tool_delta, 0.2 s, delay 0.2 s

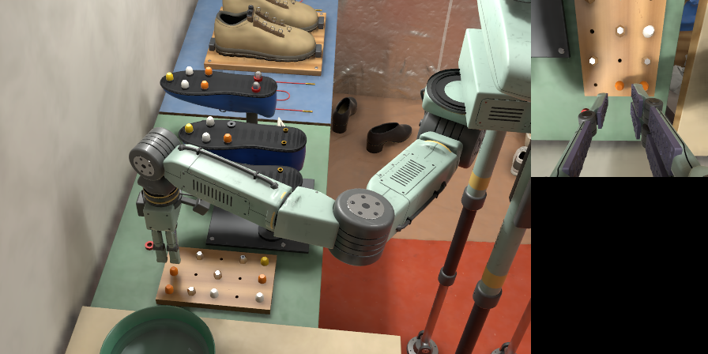R -184 1012 839, 0 100 0, -10 0 -99, 30. Base. Camera 1869, 0 70 71, 100 0 0

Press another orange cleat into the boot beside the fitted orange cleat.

R500500538500500500500 B500500500
